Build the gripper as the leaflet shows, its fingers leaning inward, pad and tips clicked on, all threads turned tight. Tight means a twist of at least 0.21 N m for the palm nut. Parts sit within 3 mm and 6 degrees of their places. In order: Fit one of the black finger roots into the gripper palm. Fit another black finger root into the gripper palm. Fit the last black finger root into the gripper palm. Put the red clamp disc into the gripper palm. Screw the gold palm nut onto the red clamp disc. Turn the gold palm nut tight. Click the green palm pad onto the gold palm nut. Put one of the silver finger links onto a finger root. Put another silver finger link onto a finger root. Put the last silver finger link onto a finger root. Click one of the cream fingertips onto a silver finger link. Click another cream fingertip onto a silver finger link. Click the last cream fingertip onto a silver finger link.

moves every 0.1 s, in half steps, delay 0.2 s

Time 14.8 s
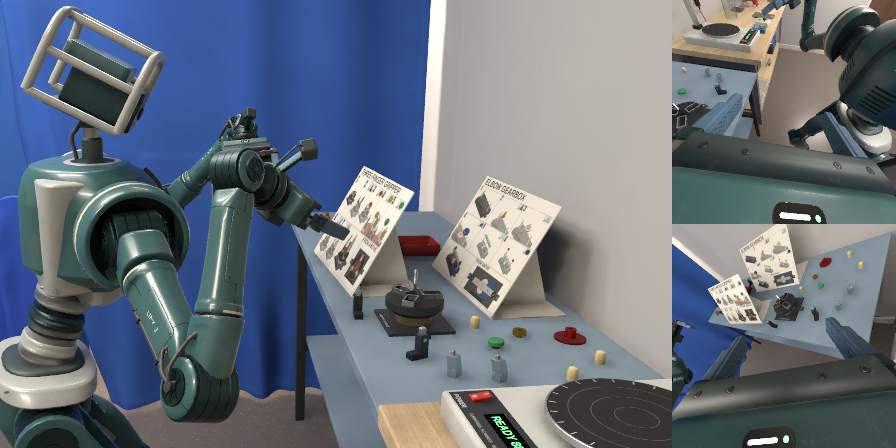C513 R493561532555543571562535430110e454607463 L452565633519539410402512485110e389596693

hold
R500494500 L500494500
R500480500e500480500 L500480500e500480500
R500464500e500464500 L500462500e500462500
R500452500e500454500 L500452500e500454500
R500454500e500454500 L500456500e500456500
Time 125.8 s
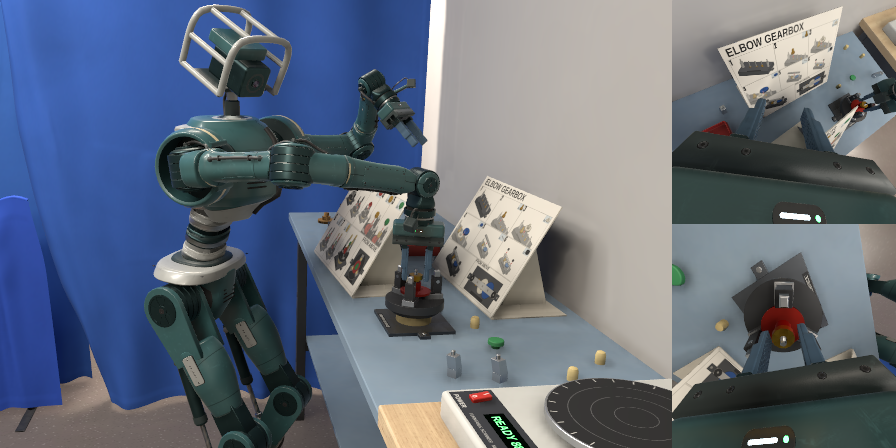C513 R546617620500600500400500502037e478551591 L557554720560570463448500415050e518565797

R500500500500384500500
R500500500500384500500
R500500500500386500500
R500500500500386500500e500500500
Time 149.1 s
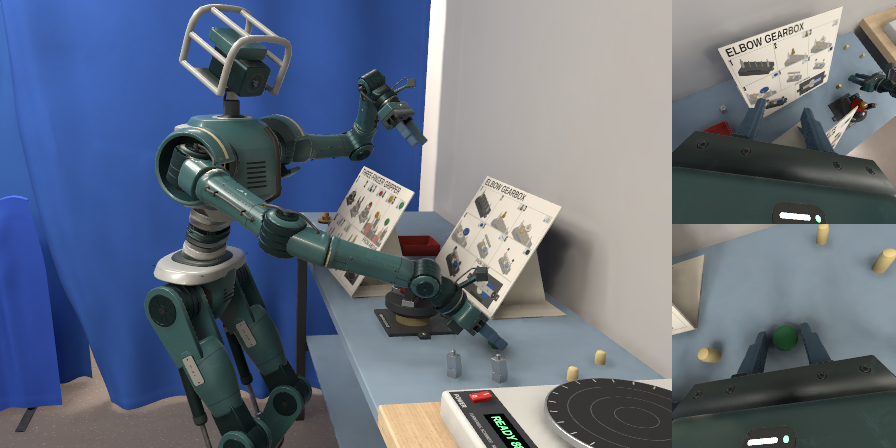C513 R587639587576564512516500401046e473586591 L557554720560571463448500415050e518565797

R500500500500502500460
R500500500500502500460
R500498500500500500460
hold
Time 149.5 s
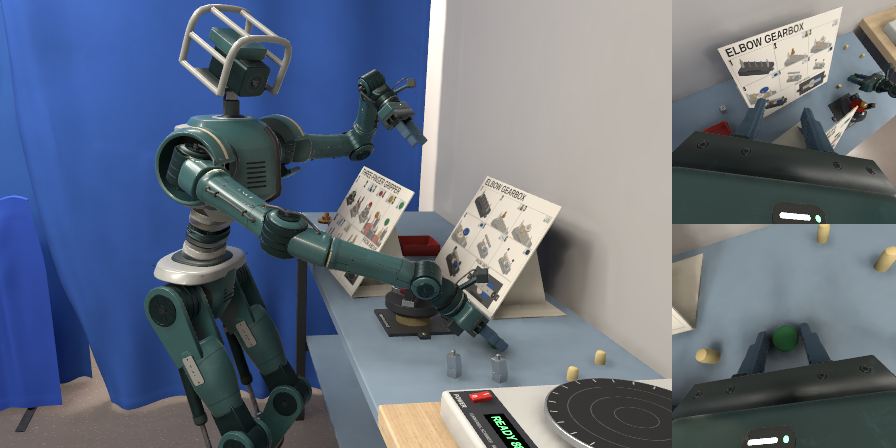C513 R587640588576564512515500401041e474586591 L557554720560570463448500415050e518565797

hold
hold
R500470500
R499440501
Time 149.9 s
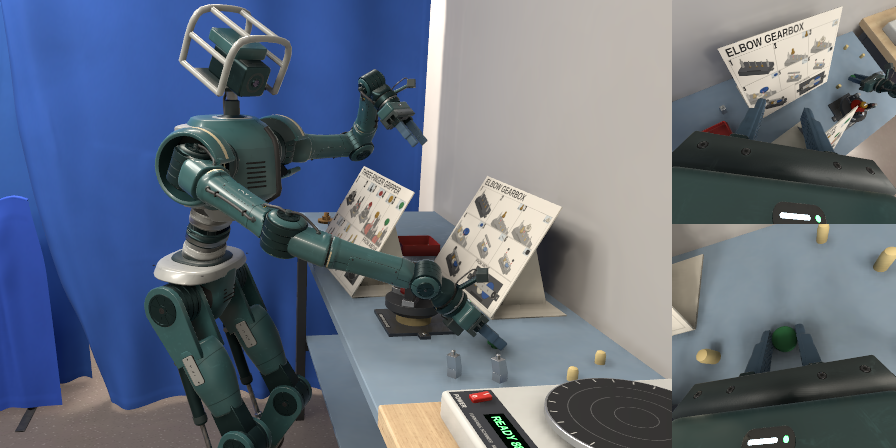C513 R587640588576564512515500401032e474586591 L557554720560571463448500415050e518565797

R490414507
R478408517e471434451
R466408528
R453418537
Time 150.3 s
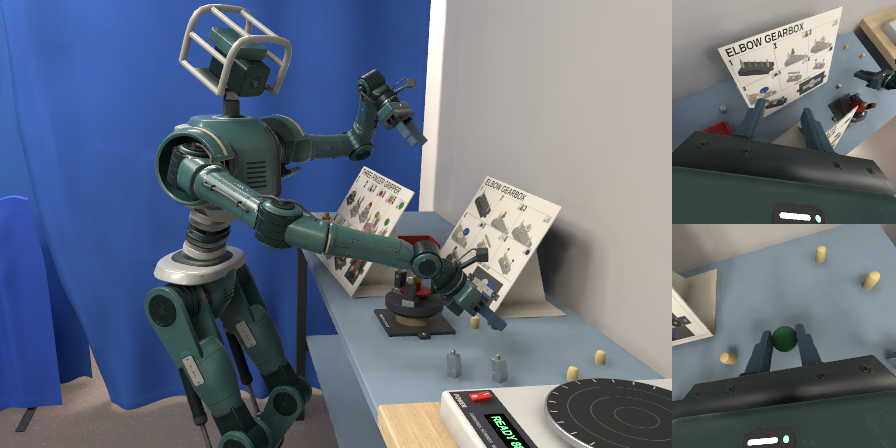C513 R586627589576564511515500401032e471579586 L557554720560570463448500415050e518565797

R443432547
R435442554
R432452559
R429460562
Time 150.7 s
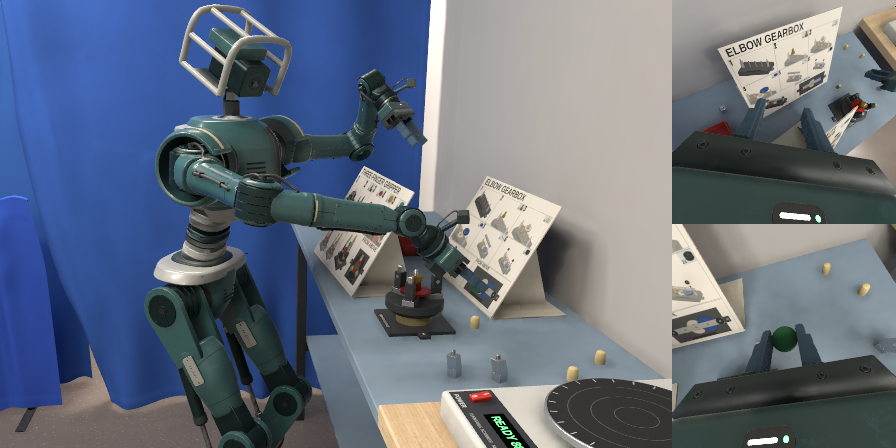C513 R576610597576564511515500401032e463566576 L557554720560570463448500415050e518565797

R426468564
R425472566
R428478563e467486484
R432490556
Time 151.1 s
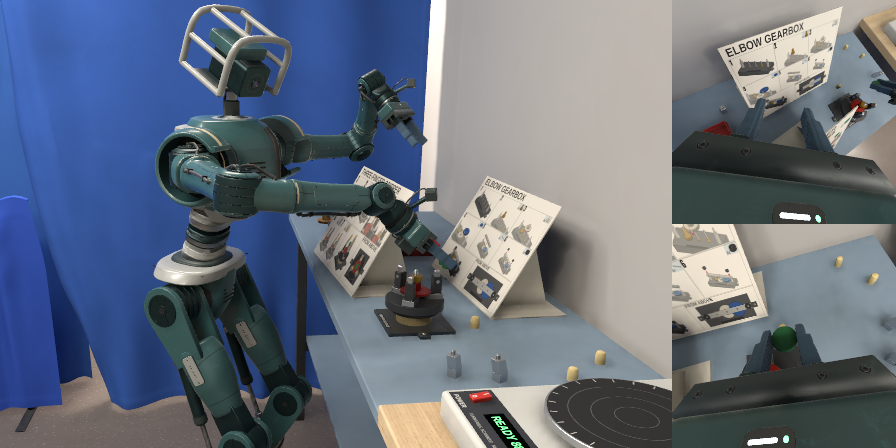C513 R560602610576564511515500401032e453561570 L557554720560571463448500415050e518565797

R453510540
R476526522
R491522508
R497510503
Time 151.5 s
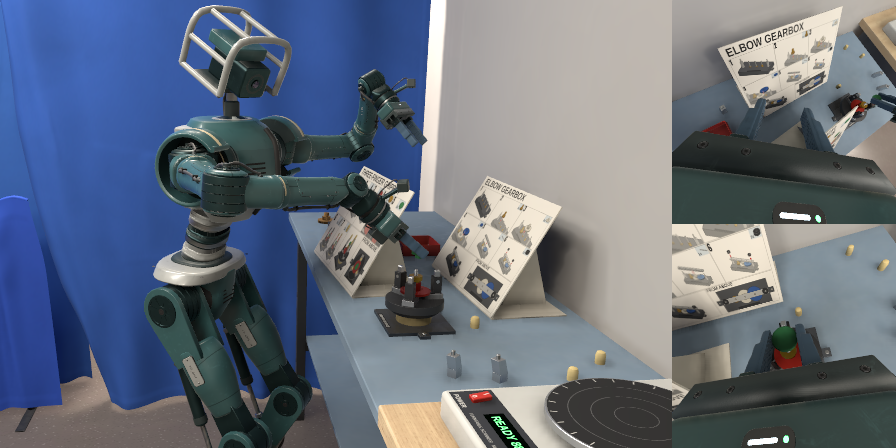C513 R548602620576564512515500401032e448560568 L557554720560570463448500415050e519565796

hold
hold
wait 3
R501508499
R501516499
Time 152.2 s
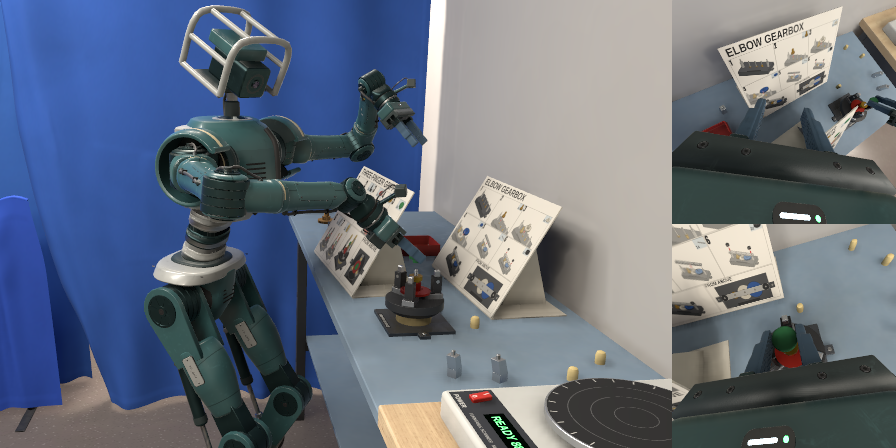C513 R548604620576564512515500401032e448562568 L557554720560570463448500415050e519565796

R500518497
R499512499
R500510500
R500512500
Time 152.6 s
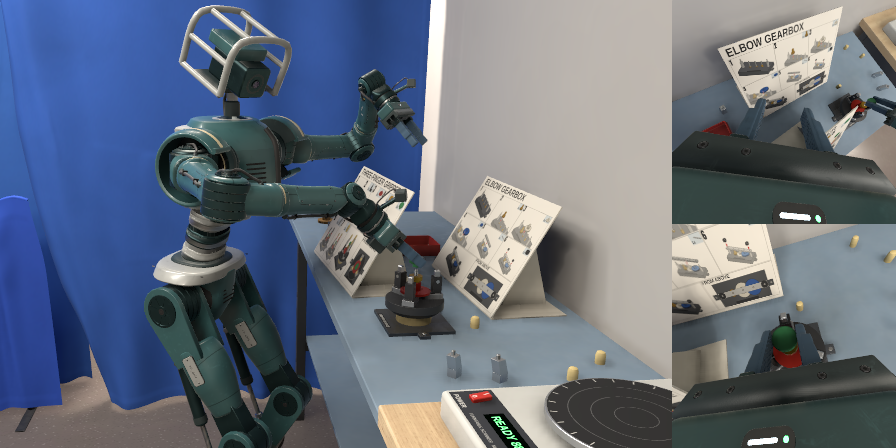C513 R548607620576564512515500401032e448563568 L557554720560571463448500415050e519565796

R500516500
R500518500
hold
R500504500
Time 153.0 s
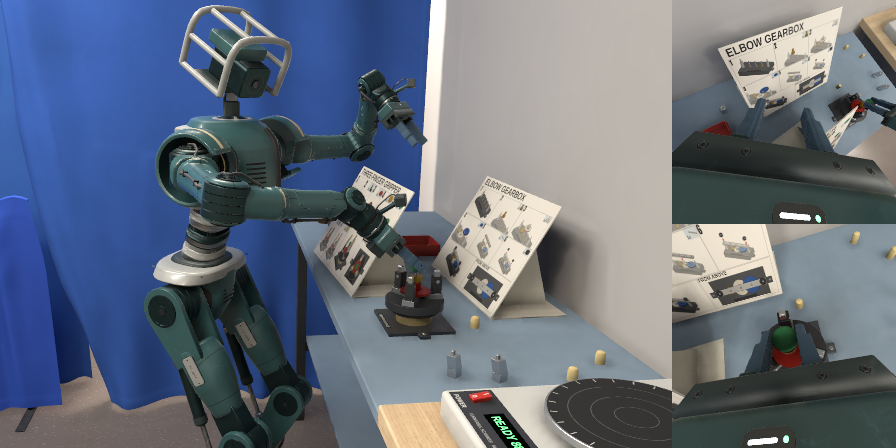C513 R548610620576564512515500401032e448565568 L557554720560570463448500415050e519565796

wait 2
R500512500
R500518500
R500524500501500501500
R500528500
R500528500
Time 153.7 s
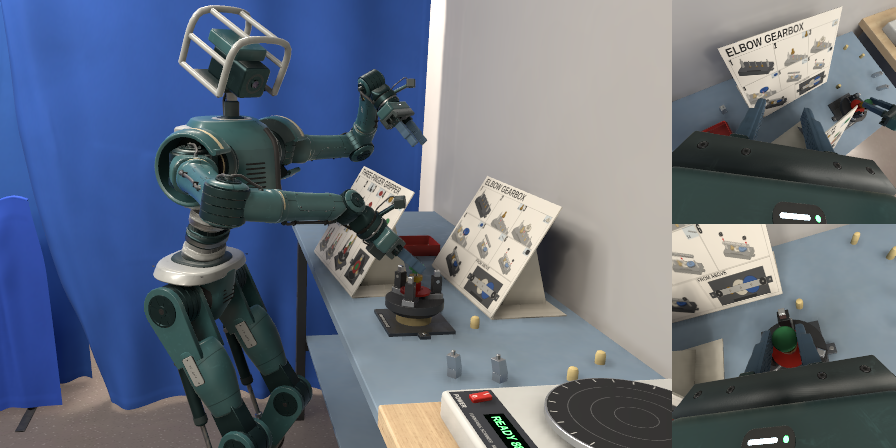C513 R548610620577563512515500401032e448566568 L557554720561570463448500415050e519565796

hold
R501520501
R501512501
R501504501e508486503
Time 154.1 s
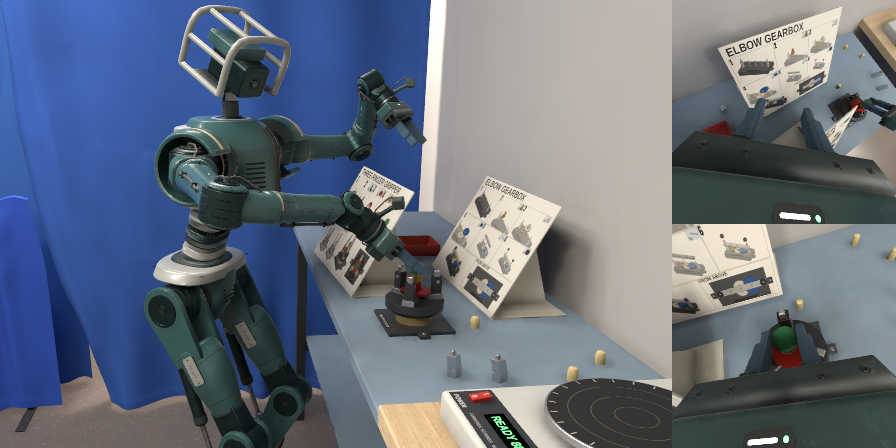C513 R548610620577562512515500401032e447566568 L557554720561570463448500415050e519565797

R501498501e503488500
R501494501e504490502
R501492501e500498500
Re499496499
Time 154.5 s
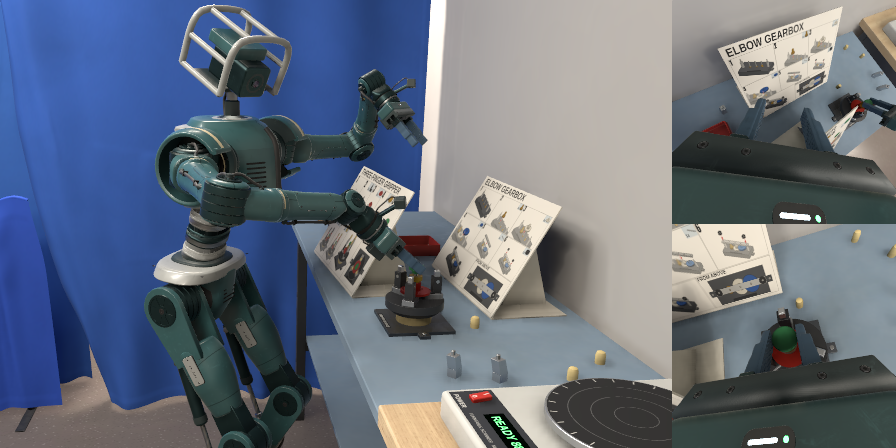C513 R548610620576564512515501401032e448565568 L557554720560571463448500415050e518565797

hold
hold
hold
R501492501500500497511 L513526518503508503495
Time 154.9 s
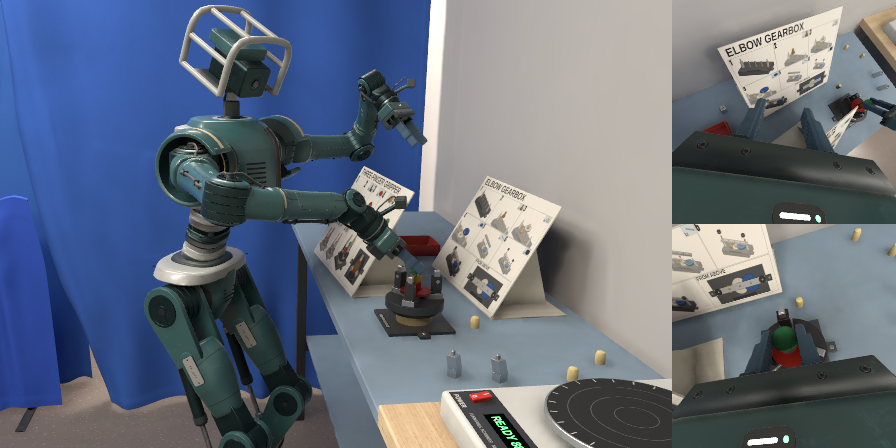C513 R548610620575565512515501401032e448564568 L557554720560571463448500415050e518565797

R501486501 L529554535505516506500
R499464499500502500500 L542572549505522509500
R496442496500506503500 L547576552505526509500
R485420487500510503500 L551576556507528507500
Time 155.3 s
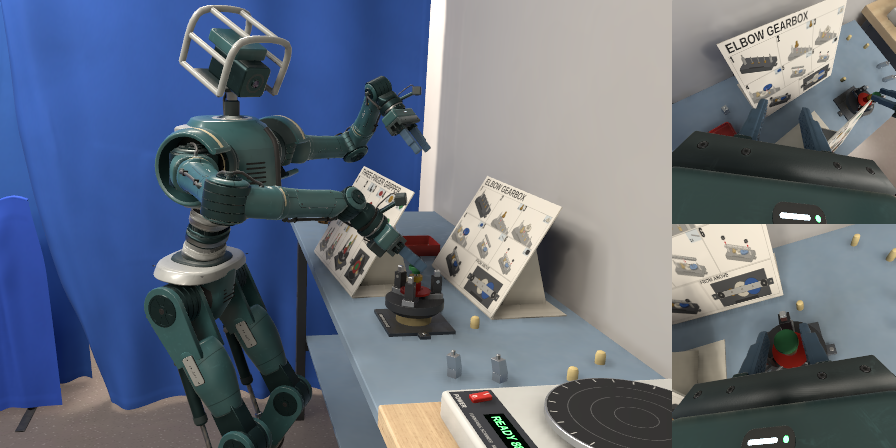C513 R548608620576564512515500401043e448564568 L561561725555573460441500419045e514567801

R471412477498514504500 L552574561507526507500
R452416465500518506500e459456488 L554572562510526508500
R437430455500518506500e444462486 L554572562510526508500
R425446447500518506500 L555574561511528506500
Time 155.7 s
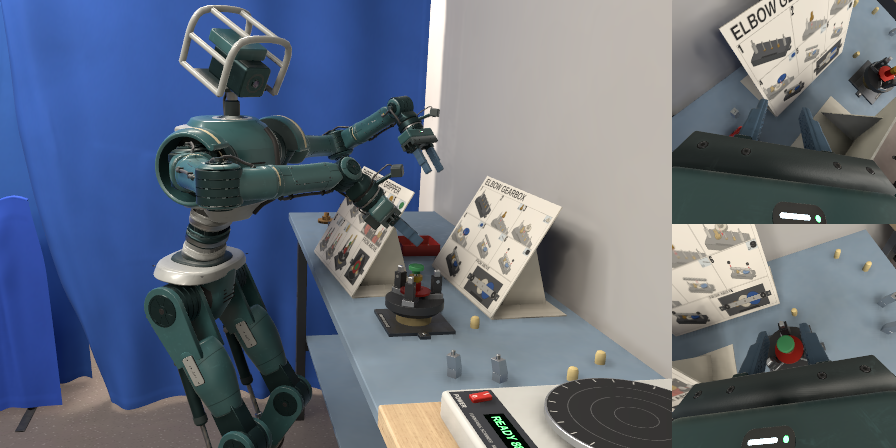C513 R544591617575565506507500400043e445557567 L572577736542578454427499432045e503567810

R418460442500518506507 L555574561511528506500
R415468442500518506500 L551578556511526506500
R414472441500518506500 L547584555513526505500
R416472441500516506500 L540590547513526505500
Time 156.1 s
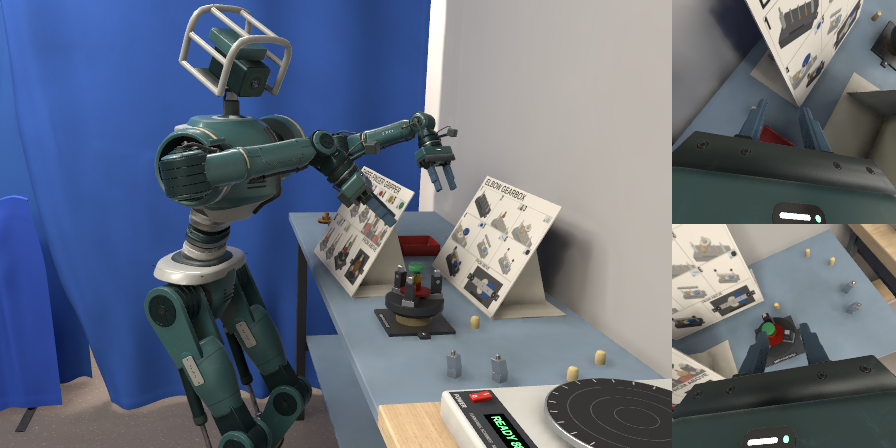C513 R528580606573568496494500400048e431552563 L584592749528584453415499448045e504570809

R422472444501516504500 L534596537513526505500
R437476457500512503500 L526600525511526503500
R456482470500510503500 L518600516513524502500
R477490483 L510582508510518502500
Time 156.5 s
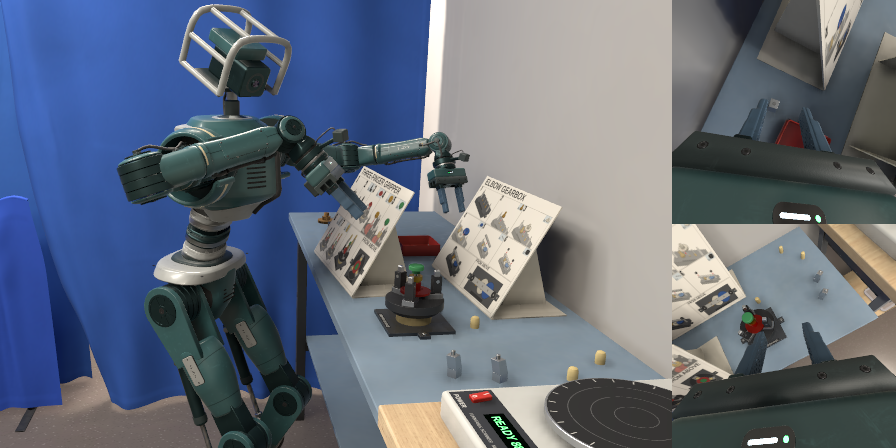C513 R511574594571570488483501401050e413554562 L591611758516588455406499465045e510576803

L503558500506512500500
L499530499
L500512500501502499500
hold
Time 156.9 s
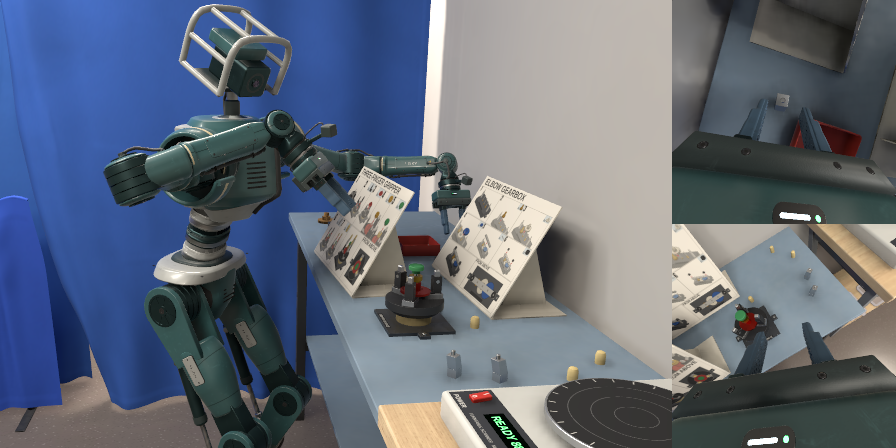C513 R507572592570570486480500402050e407555563 L593627759510590458403500476045e514582798

hold
hold
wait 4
L503516497500498500500
L506534492501496501500
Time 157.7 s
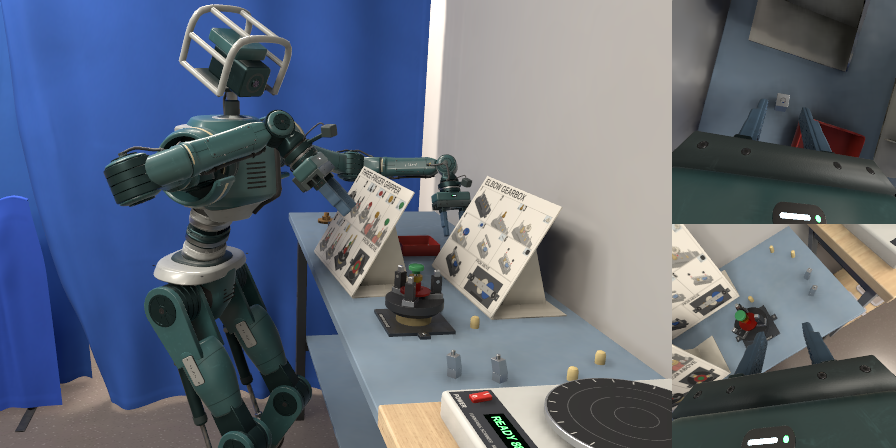C513 R507572592570570486480500402050e407555563 L593627759510591459403500477045e514582798

L506548486
L506546486500498500486
L503534489
L500522494
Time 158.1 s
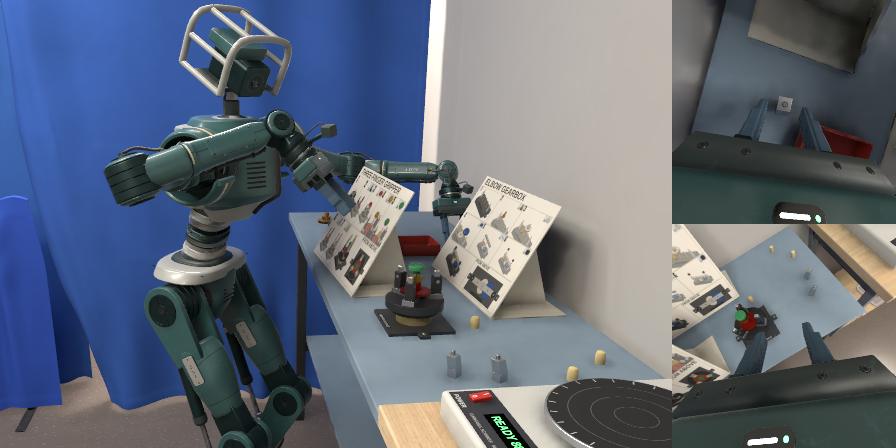C513 R507572592570570486480500402050e407555563 L594633758510591459403500475045e515584796

L501510499
hold
hold
L499500499500500500469
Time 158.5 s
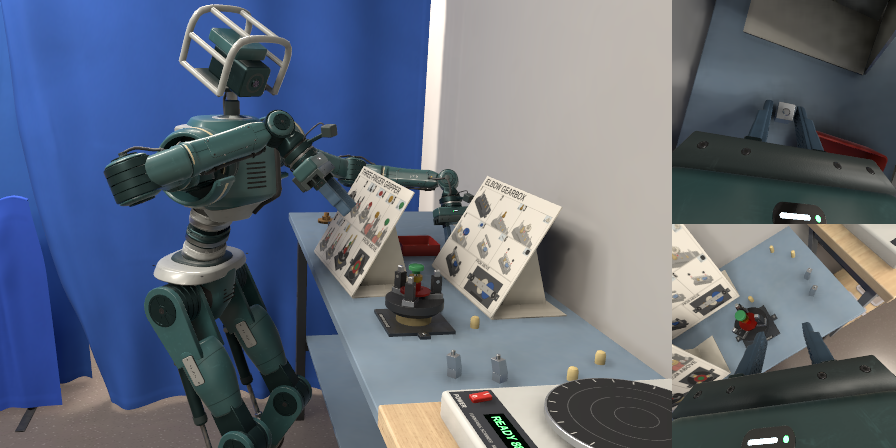C513 R507572592570570486480500402050e407555563 L594638756511591459403500475031e515586794

hold
L500500500
hold
hold
